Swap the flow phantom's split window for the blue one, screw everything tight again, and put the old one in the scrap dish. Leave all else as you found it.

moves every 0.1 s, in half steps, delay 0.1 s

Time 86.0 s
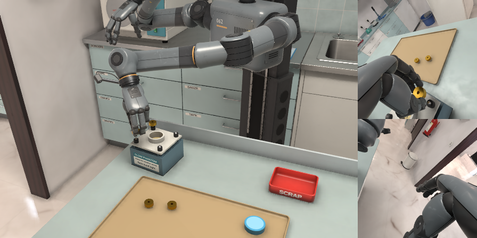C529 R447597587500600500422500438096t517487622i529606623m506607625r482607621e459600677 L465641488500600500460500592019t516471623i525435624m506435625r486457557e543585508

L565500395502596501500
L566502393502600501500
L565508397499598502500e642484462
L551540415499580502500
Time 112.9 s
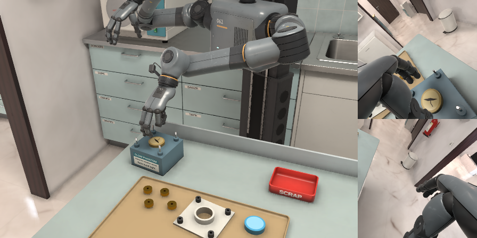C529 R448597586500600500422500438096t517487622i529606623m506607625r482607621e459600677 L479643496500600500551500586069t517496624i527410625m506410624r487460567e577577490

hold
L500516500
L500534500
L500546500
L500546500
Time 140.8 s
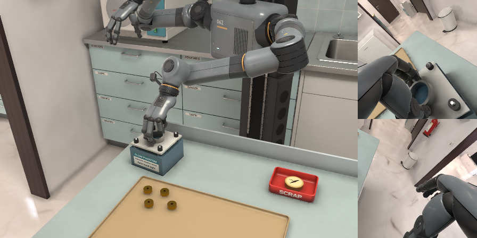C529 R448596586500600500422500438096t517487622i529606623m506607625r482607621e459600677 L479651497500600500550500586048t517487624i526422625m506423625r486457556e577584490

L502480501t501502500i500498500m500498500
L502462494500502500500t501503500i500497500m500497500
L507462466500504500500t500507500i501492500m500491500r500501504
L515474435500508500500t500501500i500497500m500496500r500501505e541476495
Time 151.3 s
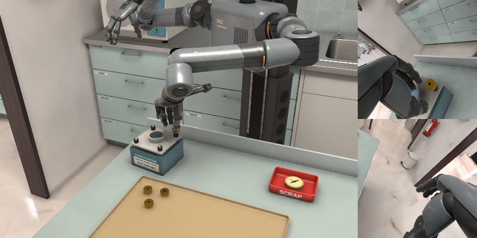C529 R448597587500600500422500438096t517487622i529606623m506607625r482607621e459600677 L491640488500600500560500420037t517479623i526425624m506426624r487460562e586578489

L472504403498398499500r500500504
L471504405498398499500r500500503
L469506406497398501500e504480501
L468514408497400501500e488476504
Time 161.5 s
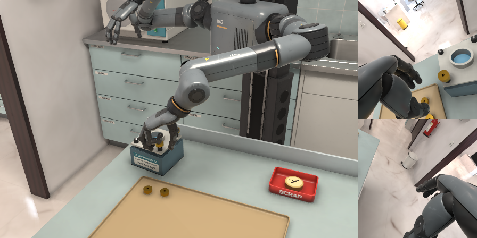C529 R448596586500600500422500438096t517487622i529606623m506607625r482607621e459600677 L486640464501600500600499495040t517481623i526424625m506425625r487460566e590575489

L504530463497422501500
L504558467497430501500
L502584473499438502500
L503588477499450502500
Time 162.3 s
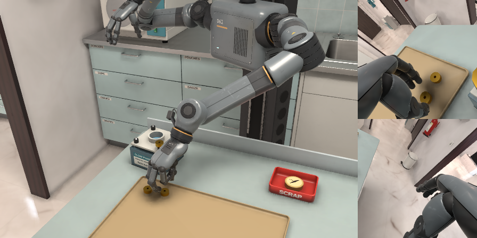C529 R448597586500600500422500438096t517487622i529606623m506607625r482607621e459600677 L487665452500600500571499571040t517481623i526424625m506425625r487460567e587582489

hold
L500500500500500500500
L500500500
hold
L500502500
L500512500
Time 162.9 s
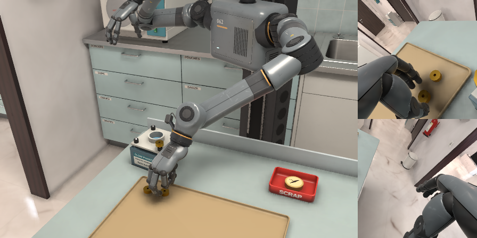C529 R448596586500600500422500438096t517487622i529606623m506607625r482607621e459600677 L487667452500600500568500573040t517481623i526424625m506425625r487460567e585584489

L503520499t500498500i500503499m500502500e496506500
L503524499t500496500i500504499r500500499e491506501
L501520498t500498500m500502500r500499500
L500512500t500494500i499507500m500507500r500499500
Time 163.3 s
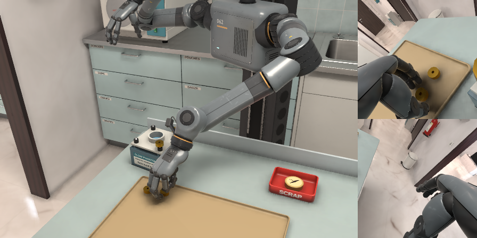C529 R448596586500600500422500438096t517487622i529606623m506607625r482607621e459600677 L487670451500600500568500573037t517480623i526427624m506426625r487460567e584585489

Lt500490500i499510500m500511500r500500501
Lt500496500i500501500m500502500r500501500
Lt500491498i500503499m500504498r500500497
L500502500t501487496i500505498m500505497r500500497
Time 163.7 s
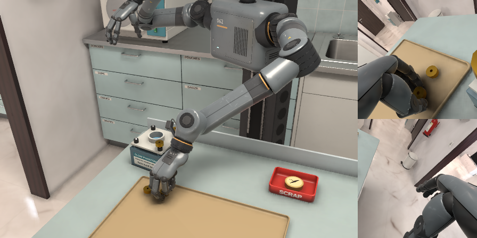C529 R448596587500600500422500438096t517487622i529606623m506607625r482607621e459600677 L487672451500600500568500573022t517473624i525434625m506434625r487460567e584586489

Lt501487497r500500497
L500500500500498500500i499507499r500500497
L500500500500496500500
L500500500500498500500m500506499r500500497
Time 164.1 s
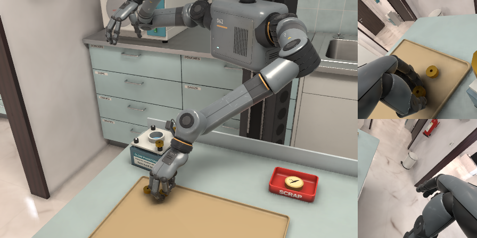C529 R448597586500600500422500438096t517487622i529606623m506607625r482607621e459600677 L487672451500600500568500573019t517469623i525434624m506434623r487460563e584586489

L500498500500502500500t501489497r500500497
L502482501
L499460502500500500500m500506498r500499497
L494430510500492500500
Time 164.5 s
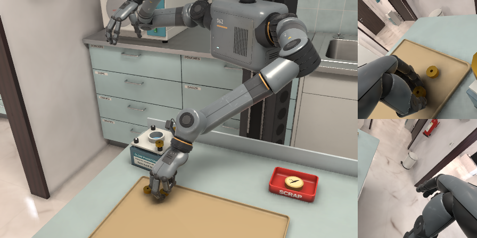C529 R448597586500600500422500438096t517487622i529606623m506607625r482607621e459600677 L487671451500600500568500573018t517470623i525435624m506435624r487459560e584585489

L488408519500482500500
L482396529500470500500r500499499e493452506
L476392540500458500500e475450509
L462420564501436498500
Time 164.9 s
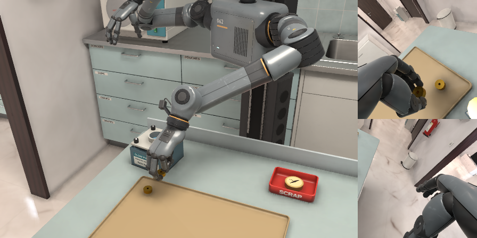C529 R448596586500600500422500438096t517487622i529606623m506607625r482607621e459600677 L485653455499600500558500582018t517470623i525435624m506435624r487458558e585577489

L447454589501412498500
L439482600500398496500e355502546
L435492603500396496500
L440498597499404497500
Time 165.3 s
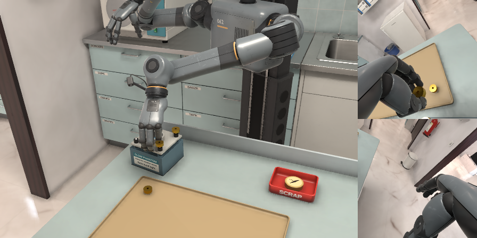C529 R448596586500600500422500438096t517487622i529606623m506607625r482607621e459600677 L473641474499600501492499600018t517470623i525435624m506435624r487458557e557575499

L451502586499414497500
L465508568499432497500
L474516548499452497500
L486524525498474499500
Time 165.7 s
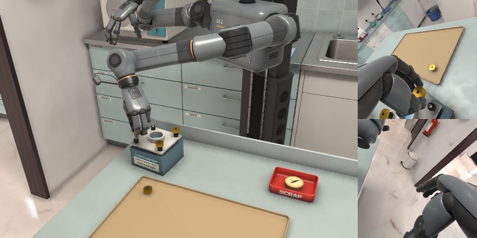C529 R447597587500600500422500438096t517487622i529606623m506607625r482607621e459600677 L464641490500600500442500581018t517470623i525435624m506435624r487458557e539580512

L496524509
L502516501
hold
hold
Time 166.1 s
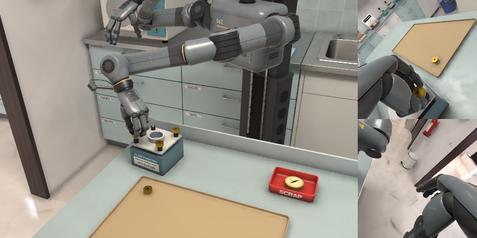C529 R448597586500600500422500438096t517487622i529606623m506607625r482607621e459600677 L462646493500600500433500574018t517470623i525435624m506435624r487458557e535584517

hold
hold
hold
L501500498
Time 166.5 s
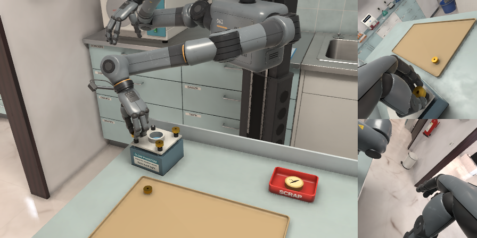C529 R448597587500600500422500438096t517487622i529606623m506607625r482607621e459600677 L462646493500600500433500574018t517470623i525435624m506435624r487458557e535584517

L501500496
L501502498
L501504498
L502506501
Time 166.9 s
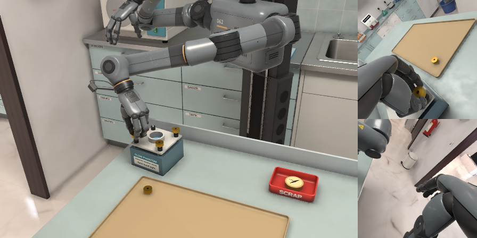C529 R448597586500600500422500438096t517487622i529606623m506607625r482607621e459600677 L462646493500600500433500574018t517470623i525435624m506435624r487458557e535585517

L502506501
hold
L500502500500506500500e503492497
L501502498502544501500e529478464
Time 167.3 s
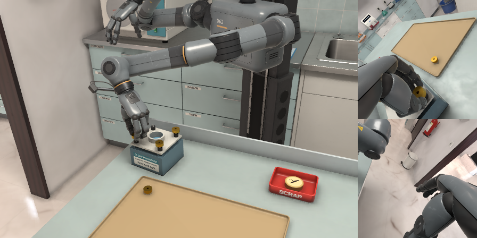C529 R448596587500600500422500438096t517487622i529606623m506607625r482607621e459600677 L462647493500600500433500575018t517470623i525435624m506435624r487458557e535585517

L501502498502584501500t502492498i500505499m500504499r500499499
L503502499502606501500e578466428
L503502499502612501500t502490497i500506498m500505498
L503502499502612501500t501487497m500505498e588470442
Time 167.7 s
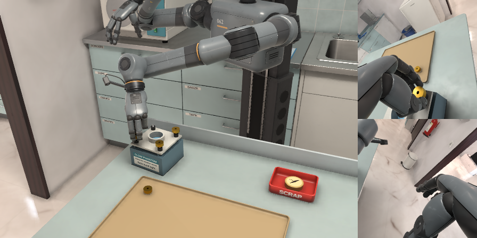C529 R448596587500600500422500438096t517487622i529606623m506607625r482607621e459600677 L463647493500600500489500599019t518471623i525435624m506436624r486457556e545579506

L501502498502612501500
L502502501502612501500
L503502499501612503500e580490467
L501502498501604503500
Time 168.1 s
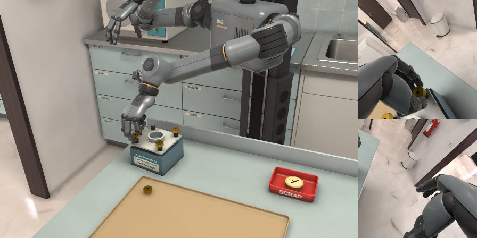C529 R448596587500600500422500438096t517487622i529606623m506607625r482607621e459600677 L463647493501600500567500575018t517470623i525435624m506436624r486457556e563575495

L501502498502594501500e536486491
L501502498502584501500
L501502498502574501500e504486501
L499502497502566501500
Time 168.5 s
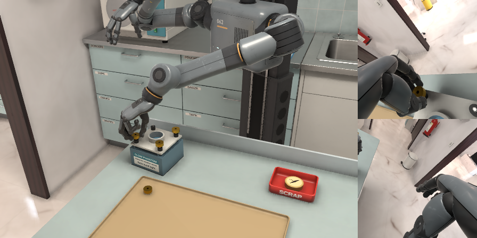C529 R448596587500600500422500438096t517487622i529606623m506607625r482607621e459600677 L463648492501600500599499516018t518470623i525435624m506435624r486457556e572572493

L499502497500564500500
L498500499499568502500e492564493
L496500499500574500500e480590496
Re500500500 L497500497502578501500e462590509
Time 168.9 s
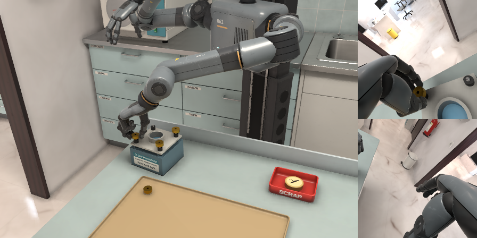C529 R448596587500600500422500438096t517487622i529606623m506607625r482607621e459600677 L463648492500600499594500467018t518470623i525435624m506436624r486457556e571577492

L497496497502588501500
L497492497500596500500
L496492499500570500500
L497492501502530501500
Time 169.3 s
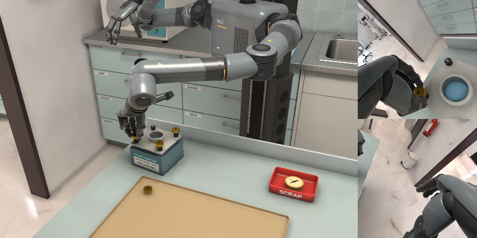C529 R448597586500600500422500438096t517487622i529606623m506607625r482607621e459600677 L463648492500600500555500417018t519470624i525435624m506436624r486457556e558591497

L500492500500508500500t498488496
hold
L500498500500500500500
hold
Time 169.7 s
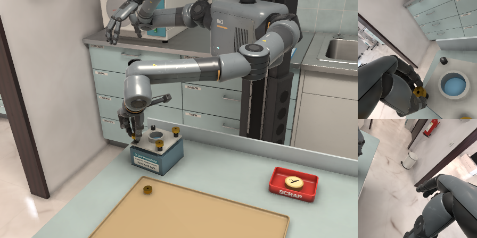C529 R448596586500600500422500438096t517487622i529606623m506607625r482607621e459600677 L463647492500600500549500413018t517470623i525434624m506435624r486457556e553592500

hold
L500498500
hold
L500500500
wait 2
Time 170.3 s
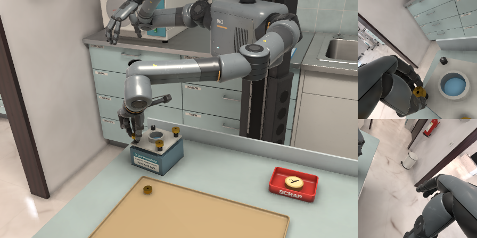C529 R448596586500600500422500438096t517487622i529606623m506607625r482607621e459600677 L463648492500600501549501413018t517470623i525435624m506435624r486457556e554592500

hold
L498496499500498500500t500493498i500504499m500503499
L497492501498496499500t500499500i500501500m500501500
L497492501498498499500t500501500i500499500m500499500
L498490499500502500500t500501500i500498500m500498500
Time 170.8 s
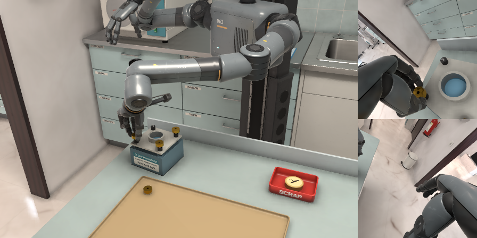C529 R448597586500600500422500438096t517487622i529606623m506607625r482607621e459600677 L463647492500600500551500414020t517471623i525434624m506435624r486457556e554592500

L499476497t500501500i500498500m500497500
L500464494500492500500t500502500i500498500m500497500
L509466471498456499500t500508500i501493500m500493500r500501503
L517478446498422499500t500509500m500493500r500502506e589478454
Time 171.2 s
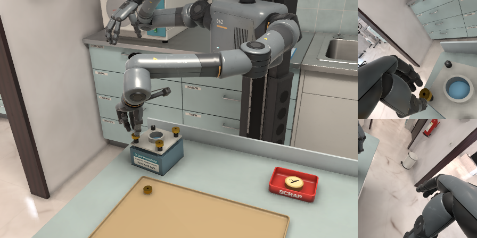C529 R447597587500600500422500438096t517487622i529606623m506607625r482607621e459600677 L462642491500600500556500417025t517473624i525432624m506432624r486457556e554590499

L523492432500404500500r500503507e596474459
L524502430502398501500i500498500r500502507e590472469
L520506435502400501500i500499500m500499500e570466481
L516506438500402500500t500501500r500500503e554470489
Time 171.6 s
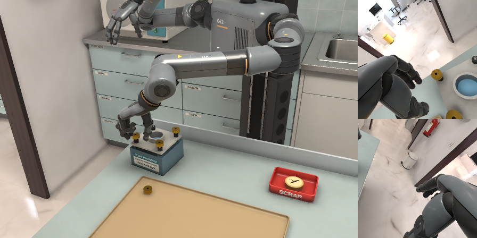C529 R448596586500600500422500438096t517487622i529606623m506607625r482607621e459600677 L467640476501600500596499474039t517481623i526426624m506425624r487460564e573585491

L514520439500404500500e530482495
L515540439499406502500
L514562448497420501500
L509580461497442501500
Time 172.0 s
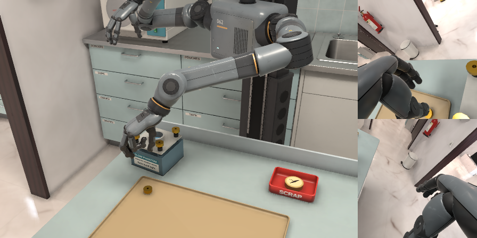C529 R448596587500600500422500438096t517487622i529606623m506607625r482607621e459600677 L471647462500600500588500547040t517481623i526425624m506425624r487460566e580582490

L505586472500458500500
L504576478500466500500
L505560483498472499500
L505546487498480499500
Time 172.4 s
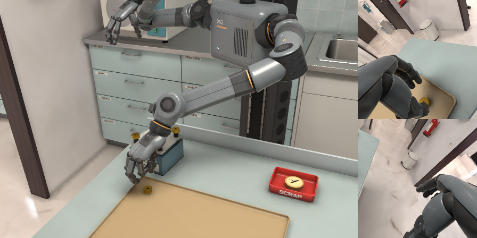C529 R448597586500600500422500438096t517487622i529606623m506607625r482607621e459600677 L472662457500600501574499568040t517482623i526425624m506425624r487460566e577589490

L503528493498488499500
hold
hold
L502500501
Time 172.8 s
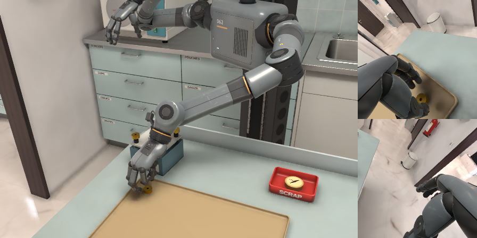C529 R448597586500600500422500438096t517487622i529606623m506607625r482607621e459600677 L472667456500600500568500573040t517482623i526425624m506425624r487460566e575593491

hold
L505508498e498496499
L510518496t500499500m500501500
L511524494t500497500
L508526497t500499500
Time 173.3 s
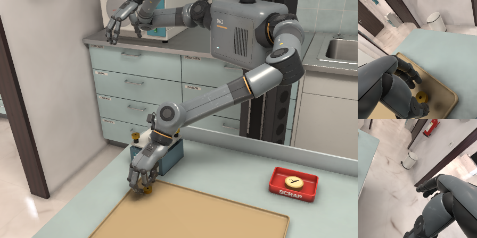C529 R448596587500600500422500438096t517487622i529606623m506607625r482607621e459600677 L473668455500600500568500573040t517481623i526425624m506425624r487460566e575593491

L503516499t500495500i499505500m500505500
Lt500490500i499511500m500511500
Lt500489500i499511500m500511500
Lt500497500i500501500m500501500
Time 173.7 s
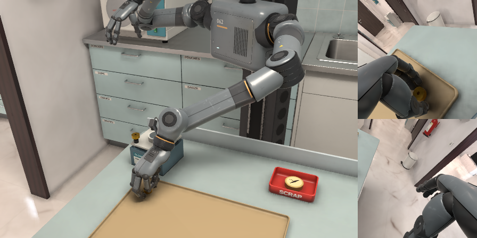C529 R448596587500600500422500438096t517487622i529606623m506607625r482607621e459600677 L474672455500600500568500573026t517475624i525432625m506432625r487460566e575595491

Lt501492498i500502499m500503499r500500498
Lt501487496i500504498m500505497r500500497
L501502498500498500500t501486496i500506498
L500502500500496500500m500506498r500500497
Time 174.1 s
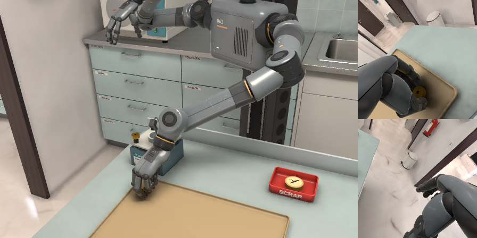C529 R448596587500600500422500438096t517487622i529606623m506607625r482607621e459600677 L474672455500600500568500573020t517470623i525434624m506434624r487460565e575595491

Lt501489497r500500497
L500500500499502502500i500505499
L500488500r500500497
L500468500
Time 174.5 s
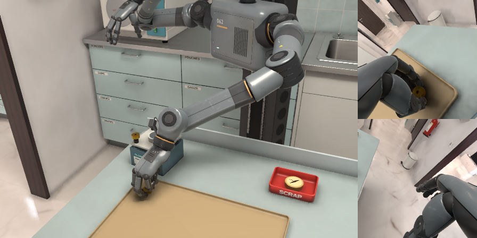C529 R448596587500600500422500438096t517487622i529606623m506607625r482607621e459600677 L474672455500600500568500574019t517470623i525435624m506435624r487460561e575595491

L500440506500498500500
L501418513501492498500t501492498i500504499r500499498
Re500500500 L499400525500488500500m500505498e510448497
L499390534500482500500t501490498i500505499m500506498r500499498
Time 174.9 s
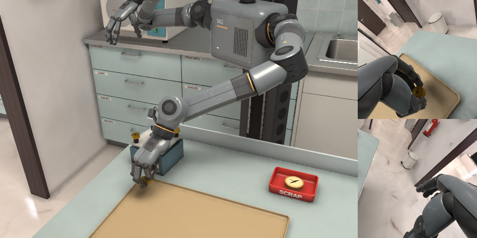C529 R448597586500600500422500438096t517487622i529606623m506607625r482607621e459600677 L475661456500600500566500575019t517470623i525435624m506435624r487460559e578590490

L501408558501470498500t501489497r500499499
L501440589501454498500t501488497m500507498r500499499
L501470610501444498500i500506499r500499499
L500488620499438497500e440494517
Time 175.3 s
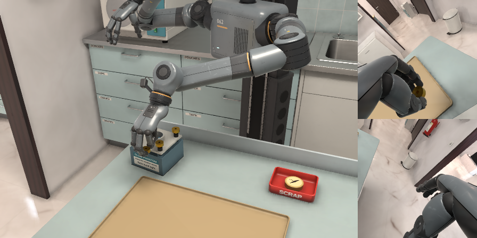C529 R448596586500600500422500438096t517487622i529606623m506607625r482607621e459600677 L475642469499600500548500588019t517470623i525435624m506435624r487458557e577581490

L500498620499438497500e423496525
L500500620501438498500
L501500610501442498500
L501500600499448497500e424496541
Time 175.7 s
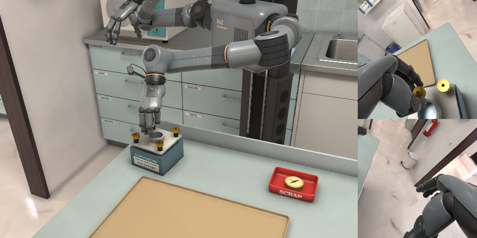C529 R448597587500600500422500438096t517487622i529606623m506607625r482607621e459600677 L474641497499600500498500600018t517470623i525435624m506435624r486458556e559582497

L501506578499460497500e434478541
L501512558501470498500e453478533
L501520535501480498500e469484524
L501526513e484492513
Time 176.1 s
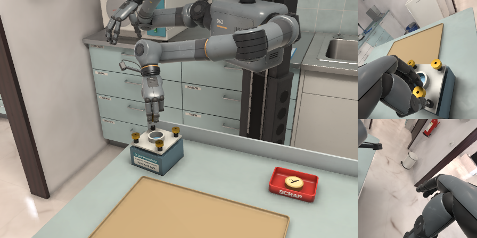C529 R448596587500600500422500438096t517487622i529606623m506607625r482607621e459600677 L474642513500600500471500596018t517470623i525435624m506435624r486458556e549578503

L502520501e497498503
Le500500500
hold
L499500502
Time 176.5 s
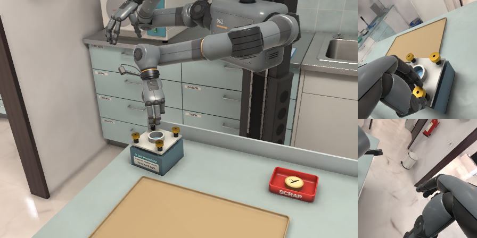C529 R448596586500600500422500438096t517487622i529606623m506607625r482607621e459600677 L475646513500600500469500595018t517470623i525435624m506435624r486458556e548578504

hold
hold
L498500499
L498502499
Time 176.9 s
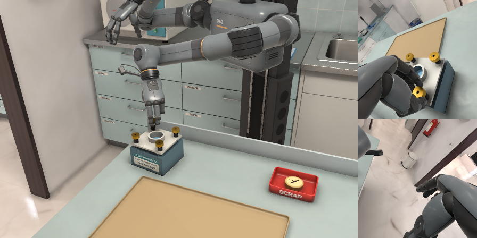C529 R448597587500600500422500438096t517487622i529606623m506607625r482607621e459600677 L474646513500600500469500595018t517470623i525435624m506435624r486458556e548578504

L500504500
L502506501
L502506501
L500504500
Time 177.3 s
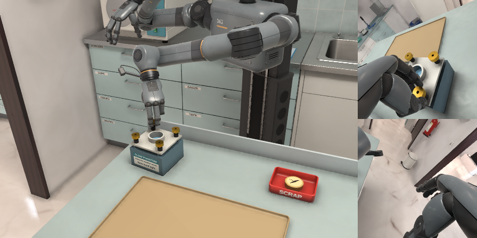C529 R448597587500600500422500438096t517487622i529606623m506607625r482607621e459600677 L474647513500600500469500595018t517470623i525435624m506435624r486458556e548578504

L500502500500502500500
L500502500500534500500
L500502500502578501500e552478467
L502500501502606501500
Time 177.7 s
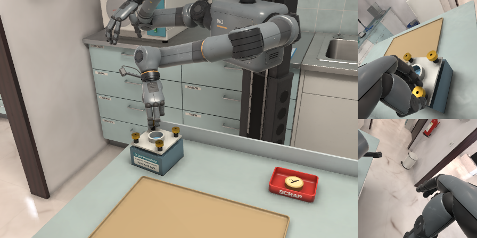C529 R448597587500600500422500438096t517487622i529606623m506607625r482607621e459600677 L474647513500600500479500598018t517470623i525435624m506435625r486458556e549578503

L504500501502614501500
L502502501502612501500e593486460
L502502501502612501500
L502500501501614503500e584488478
